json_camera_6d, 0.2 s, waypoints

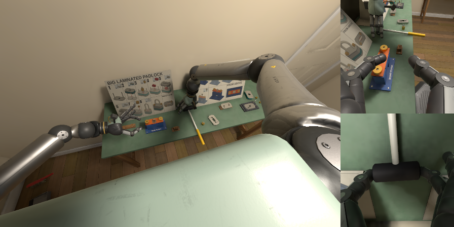R 133 -44 857, -1 52 85, -95 27 -17, 69, tips 0 -46 145, 23 77 145, 0 41 147, -23 80 145. L -170 55 611, 89 -8 45, 31 83 -46, 36, tips 0 28 145, 23 -103 129, 0 -26 146, -23 -98 133. Base. Head -16 58. Camera 1602, 0 -52 -85
{"right": {"position": [0.133, -0.044, 0.857], "rotation": [0.317, 0.809, -0.495, -0.949, 0.267, -0.170], "gripper": 0.069, "thumb": [0.000, -0.046, 0.145], "index": [0.023, 0.077, 0.145], "middle": [0.000, 0.041, 0.147], "ring": [-0.023, 0.080, 0.145]}, "left": {"position": [-0.170, 0.055, 0.611], "rotation": [0.332, -0.553, -0.764, 0.312, 0.829, -0.464], "gripper": 0.036, "thumb": [0.000, 0.028, 0.145], "index": [0.023, -0.103, 0.129], "middle": [0.000, -0.026, 0.146], "ring": [-0.023, -0.098, 0.133]}, "base": [0.000, 0.000, 0.000], "head": [-0.286, 1.021]}

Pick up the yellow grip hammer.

{"right": {"position": [0.133, -0.039, 0.866], "rotation": [0.317, 0.809, -0.495, -0.948, 0.266, -0.172], "gripper": 0.055, "thumb": [0.000, -0.019, 0.140], "index": [0.023, 0.078, 0.145], "middle": [0.000, 0.003, 0.136], "ring": [-0.023, 0.079, 0.145]}, "left": {"position": [-0.170, 0.055, 0.611], "rotation": [0.332, -0.553, -0.764, 0.312, 0.829, -0.464], "gripper": 0.036, "thumb": [0.000, 0.027, 0.145], "index": [0.023, -0.103, 0.129], "middle": [0.000, -0.026, 0.146], "ring": [-0.023, -0.102, 0.129]}, "base": [0.000, 0.000, 0.000], "head": [-0.284, 1.019]}
